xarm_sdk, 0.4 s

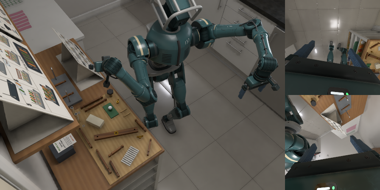R 172 -450 481, -73 -10 -67, -4 -98 19, 110. L 540 209 391, 0 0 -100, 0 -100 0, 110. Base. Camera 1032 -583 1403, -54 22 -81, 37 93 1
right.set_servo_cartesian([171.9, -449.9, 481.2, 164.1, 45.6, -14.0])
right.set_gripper_position(850)
left.set_servo_cartesian([539.9, 209.2, 391.1, -180.0, 0.0, 0.0])
left.set_gripper_position(850)
base.move(0.0, 0.0, 0.0)

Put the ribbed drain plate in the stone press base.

right.set_servo_cartesian([230.4, -521.8, 438.3, 172.3, 18.8, 7.9])
left.set_servo_cartesian([539.9, 209.5, 391.1, -180.0, 0.0, 0.0])
base.move(-0.1, 0.1, 0.0)
